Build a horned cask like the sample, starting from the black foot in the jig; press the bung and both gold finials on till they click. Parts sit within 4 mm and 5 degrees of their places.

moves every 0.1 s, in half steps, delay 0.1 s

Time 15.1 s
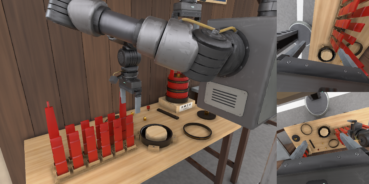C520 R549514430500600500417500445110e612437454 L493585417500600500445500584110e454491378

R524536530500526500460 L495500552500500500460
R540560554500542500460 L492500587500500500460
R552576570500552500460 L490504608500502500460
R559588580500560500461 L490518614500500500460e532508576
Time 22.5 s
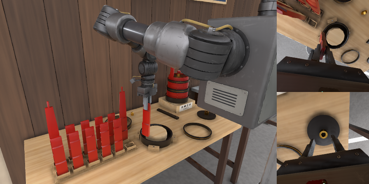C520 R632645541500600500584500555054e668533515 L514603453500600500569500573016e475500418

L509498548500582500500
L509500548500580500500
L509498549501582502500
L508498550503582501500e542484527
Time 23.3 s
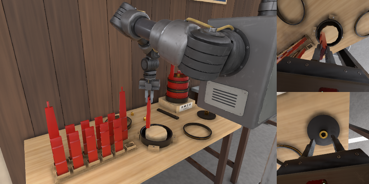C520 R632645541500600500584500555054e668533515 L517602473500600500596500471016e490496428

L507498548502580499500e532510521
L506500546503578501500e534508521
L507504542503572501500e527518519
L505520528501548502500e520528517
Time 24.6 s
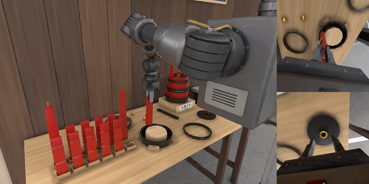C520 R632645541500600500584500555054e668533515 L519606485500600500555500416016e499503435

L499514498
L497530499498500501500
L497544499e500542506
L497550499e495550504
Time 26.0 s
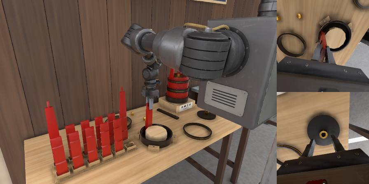C520 R632645541500600500584500555054e668533515 L519618485500600500555500416016e499514437

hold
hold
L500498500
L500480500
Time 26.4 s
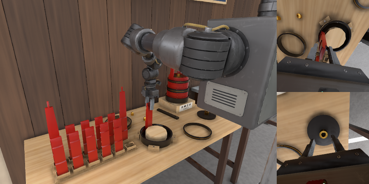C520 R632645541500600500584500555054e668533515 L519618485500600500555500416035e499514437

L500456500
L498430494
L496416482
L489424453
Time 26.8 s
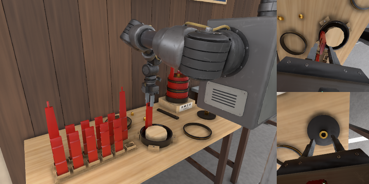C520 R632645541500600500584500555054e668533515 L519610484500600500555500416035e498508435

L484442423
L472470398
L460490387
L447502387
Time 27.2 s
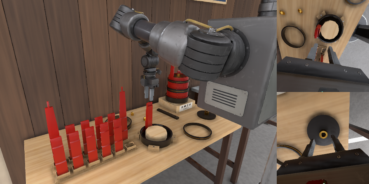C520 R632645541500600500584500555054e668533515 L516598472500600500555500416035e487497427

L434502393
L420502406e423488415
L406502416e428492412
L396504430500500500500
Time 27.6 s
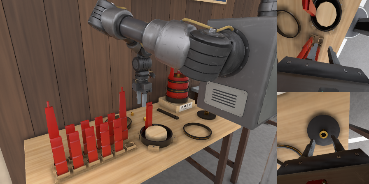C520 R632645541500600500584500555054e668533515 L504598451500600500555500416035e471495411

L391506440e432518404
L393510454e444524415
L405518465e457528432
L437532480e473534460
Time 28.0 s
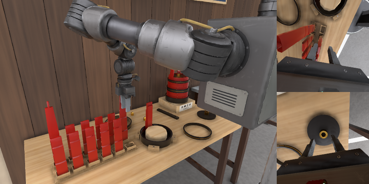C520 R632645541500600500584500555054e668533515 L483598438500600500555500416035e458497393

L470540491e484542484
L491530499e493532498
hold
hold
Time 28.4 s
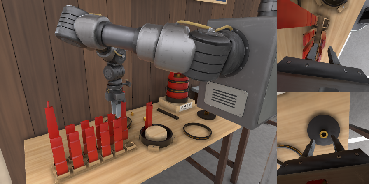C520 R632645541500600500584500555054e668533515 L475604436500600500555500416035e454504387

hold
hold
hold
hold
L500518500
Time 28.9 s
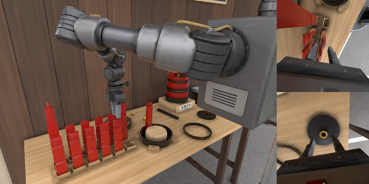C520 R632645541500600500584500555054e668533515 L475604436500600500555500416035e454504387

L500536500
L499552498
L500556500
L500552500
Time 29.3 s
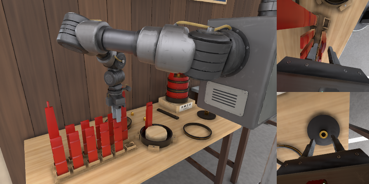C520 R632645541500600500584500555054e668533515 L474611436500600500555500416035e454508389

L500540500
L500524500
hold
hold
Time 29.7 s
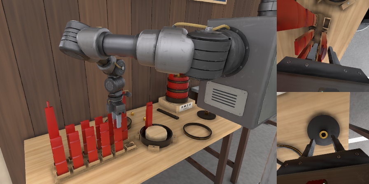C520 R632645541500600500584500555054e668533515 L474618436500600500555500416035e454513390

L500500500500500500493
hold
L500502500500500500493
L502502499500500500493
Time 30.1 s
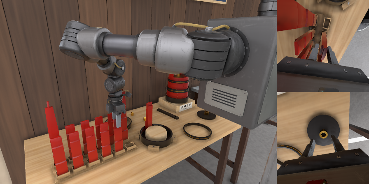C520 R632645541500600500584500555054e668533515 L474618436500600500555500416028e454513390

hold
L500502500500500500493
L500502500500500500493
L500502500500500500493
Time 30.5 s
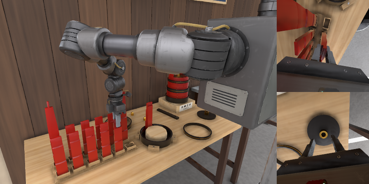C520 R632645541500600500584500555054e668533515 L475618436500600500555500416017e454514390

hold
L499502498500500500493
hold
hold
L500502500
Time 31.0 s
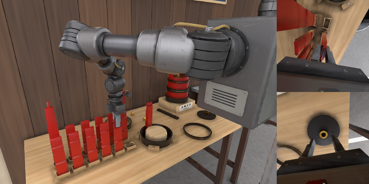C520 R632645541500600500584500555054e668533515 L474618436500600500555500416016e454514390

L500498500
L500486500
L500470500
L500456500
L502446499
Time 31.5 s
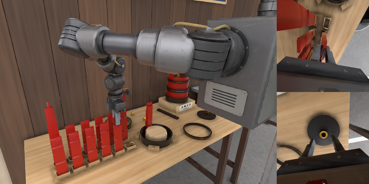C520 R632645541500600500584500555054e668533515 L474614436500600500555500416016e454512390

L507432502499494498500
L519426507499484498500
L549442514500458500500e517462522
L578470521498432501500e525480547
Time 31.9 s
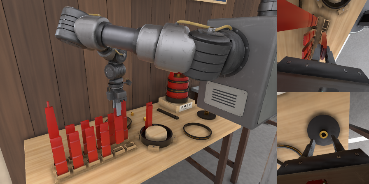C520 R632645541500600500584500555054e668533515 L477601437500600500561500421016e454504387

L597492528498416501500e533496565
L600500529500412500500
L594502533500412500500
L589502537500412500500
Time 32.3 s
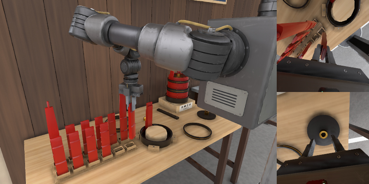C520 R632645541500600500584500555054e668533515 L495599442500600500593500464016e460502398

L583502543500412500500
L579502550502412499500
L573500559502414499500
L569502564500412500500e565494565
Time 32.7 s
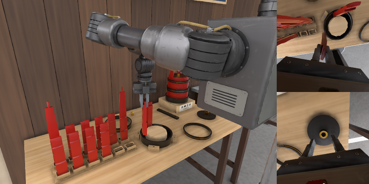C520 R632645541500600500584500555054e668533515 L511599451500600500597500522016e469505412

L562502569500412500500e571488564
L555502575500412500500e569496558
L549500581500414500500e565514553
L544500587500412500500e576506554
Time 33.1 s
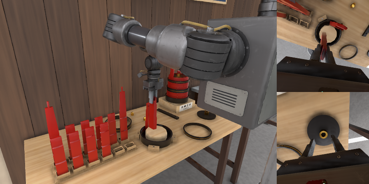C520 R632645541500600500584500555054e668533515 L523599465500600500569500573016e482505425

L542502592502412499500e581506552
L538506593503414501500e582512547
L532526582502424499500
L520546563500440500500
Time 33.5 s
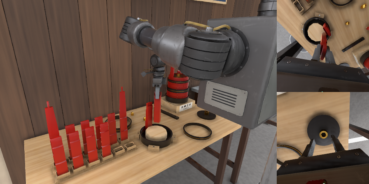C520 R632645541500600500584500555054e668533515 L531599483500600500517500599016e497507435

L493544530500464500500
L469528501
L469512489
hold
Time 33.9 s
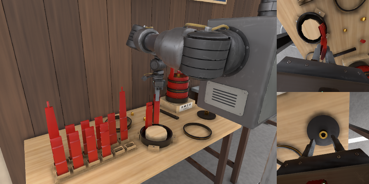C520 R632645541500600500584500555054e668533515 L529606488500600500495500600016e503514438

hold
L503500501
hold
hold
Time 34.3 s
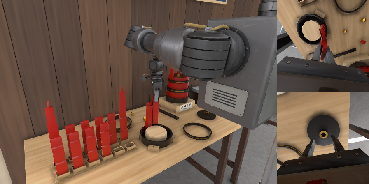C520 R632645541500600500584500555054e668533515 L528606488500600500495500600016e501514438

hold
hold
hold
L497516499500498500500
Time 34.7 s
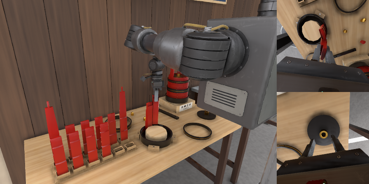C520 R632645541500600500584500555054e668533515 L528606488500600500495500600016e502514438

L496530499
L495544497
L497548499
L497544499
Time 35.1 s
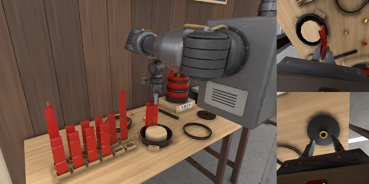C520 R632645541500600500584500555054e668533515 L527612488500600500494500600016e502517438

L499536498
L499520498
hold
L500502500
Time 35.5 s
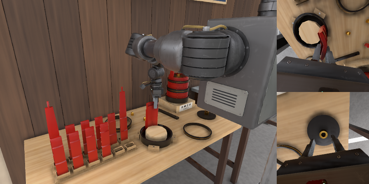C520 R632645541500600500584500555054e668533515 L527618487500600500494500600016e502522438

hold
hold
L500504500501500502519
hold
hold
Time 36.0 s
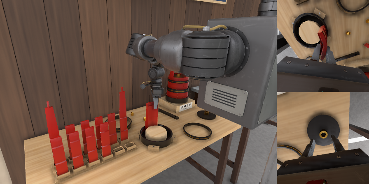C520 R632645541500600500584500555054e668533515 L528618488500600500494500600026e503522438

hold
L499488498
L499468498
L499440496
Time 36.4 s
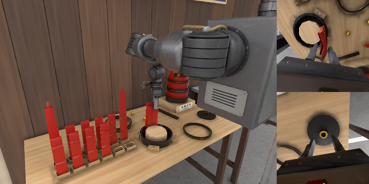C520 R632645541500600500584500555054e668533515 L527616487500600500494500600035e503522438

L499420492
L495416472500496500500e469424481
L491432438499492498500e447424466
L480460405499488498500
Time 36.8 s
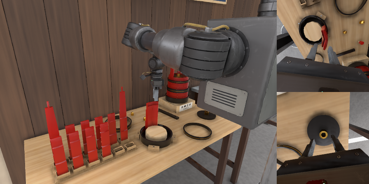C520 R632645541500600500584500555054e668533515 L527602484499600500493500600035e499512436

L465482389499484498500
L447498387498482501500
L431504394498480501500
L417504405498480501500e406498416
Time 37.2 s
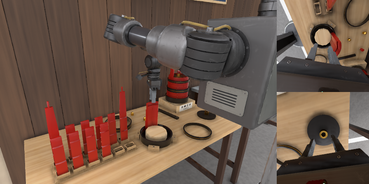C520 R632645541500600500584500555054e668533515 L520597463500600501482499598035e483505425

L405504413499478498500e412496408
L398502423499478498500
L392504431500478500500
L388504437498480501500
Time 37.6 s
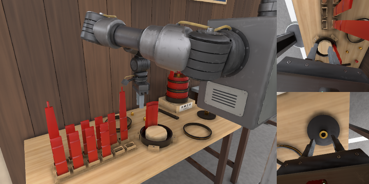C520 R632645541500600500584500555054e668533515 L501598447500600501468499595035e465505408

L385502442498480501500
L386502444498480501500e453498406
L386502444500480500500e459498404
L391506447500482500500e469502415
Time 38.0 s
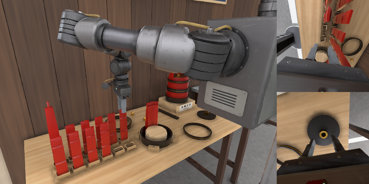C520 R632645541500600500584500555054e668533515 L479598435500600500455500589035e454505388

L398512450500482500500
L423524462500486500500
L453536477
L481536492499496503500
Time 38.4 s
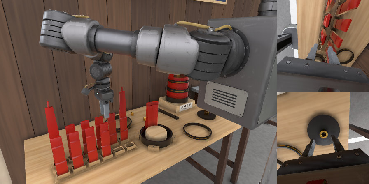C520 R632645541500600500584500555054e668533515 L461601426501600500446500584035e449507373

L496522499
hold
hold
hold
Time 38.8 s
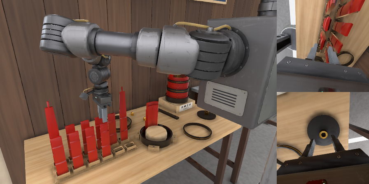C520 R632645541500600500584500555054e668533515 L460604426500600500445500584035e448510372

hold
hold
hold
L500518500
L500536500
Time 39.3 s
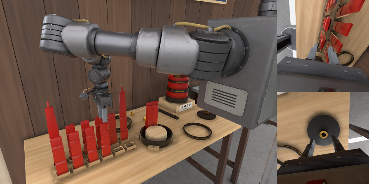C520 R632645541500600500584500555054e668533515 L460604426500600500445500584035e448510373

L500552500
L499556503502502499500
L500552500
L500542500
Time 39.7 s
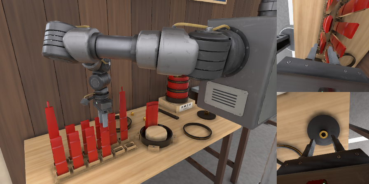C520 R632645541500600500584500555054e668533515 L460613426500600500445500584035e448515374

L500524500500500500500
hold
L500502500
L502502499500500500493
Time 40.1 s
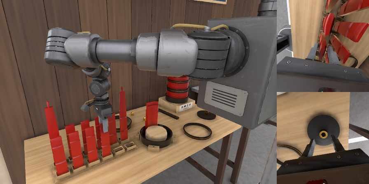C520 R632645541500600500584500555054e668533515 L460618426500600500446500584035e448518375

hold
L499502498500500500493
L499502498500500500493
L500502500500500500493
L500502500500500500493
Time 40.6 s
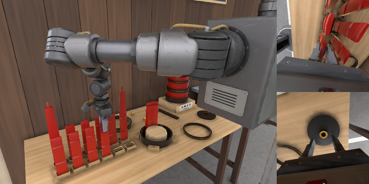C520 R632645541500600500584500555054e668533515 L460618426500600500446500584024e448518375

L500502500500500500493
L500502500500500500493
hold
L500502500500500500493
hold
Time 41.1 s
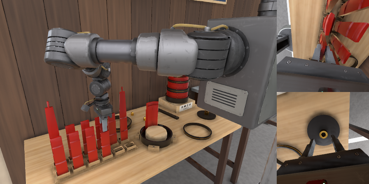C520 R632645541500600500584500555054e668533515 L460618426500600500446500584016e448518375

hold
L500486500e500482500
L500470500
L500454500
L504448499500502500500
L516448499500514500500
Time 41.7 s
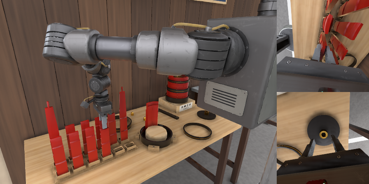C520 R632645541500600500584500555054e668533515 L460613426500600500446500584016e448514374

L537454499500528500500
L565472500500552500500
L590490499500570500500
L601500500500580500500e518488549
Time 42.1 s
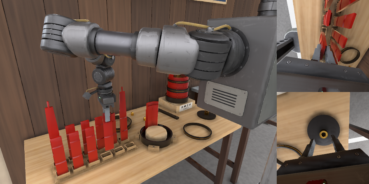C520 R632645541500600500584500555054e668533515 L466604426500600501462500592016e449509374

L601502501500582500500
L595500510500584500500
L589500516499584498500
L579500525499584498500
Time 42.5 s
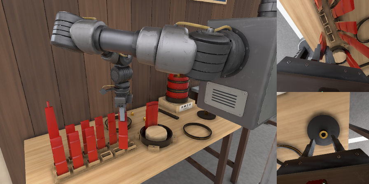C520 R632645541500600500584500555054e669533515 L486604427500600501516499599016e452507384

L570502535500582500500
L562502543500582500500e539492571
L554502552500582500500e543492570
L545500563500582500500e546490567
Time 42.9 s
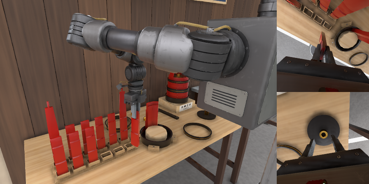C520 R632645541500600500584500555054e668533515 L500604433500600500567500574016e459507398

L538500572500582500500e545494561
L528500581500582500500e548494560
L520500588502582499500e552492557
L513500594502584499500
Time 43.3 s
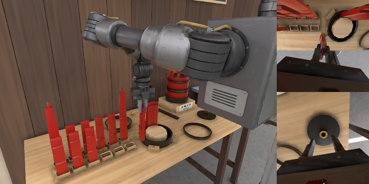C520 R632645541500600500584500555054e668533515 L507604447500600499596500528016e468505411

L509500600502584499500
L508502598502578499500
L510504591502568499500
L512512572503544501500
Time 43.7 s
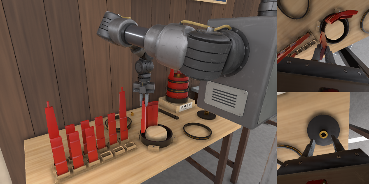C520 R632645541500600500584500555054e668533515 L510604466501600500596499473016e479504422

L516516550501520502500
L512514525
L505506509
hold
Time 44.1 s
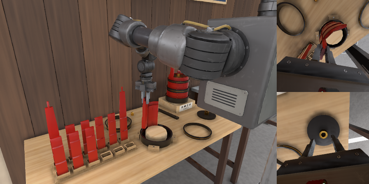C520 R632645541500600500584500555054e668533515 L512606477500600499589500454016e488506429

L499502498502500499500
hold
hold
hold
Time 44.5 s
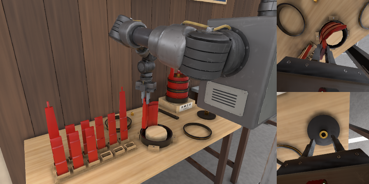C520 R632645541500600500584500555054e668533515 L512606477500600500589500454016e488506429

L501514502
L501530502498500501500
L501544502
L501548502
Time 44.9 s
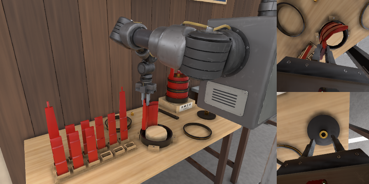C520 R632645541500600500584500555054e668533515 L512610478500600500589500454016e488508430

L501544502
L502538499
L500522500
hold
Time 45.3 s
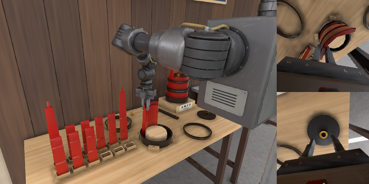C520 R632645541500600500584500555054e668533515 L513617478500600499589500454016e490514431

hold
hold
L500502500500500500519
hold
hold
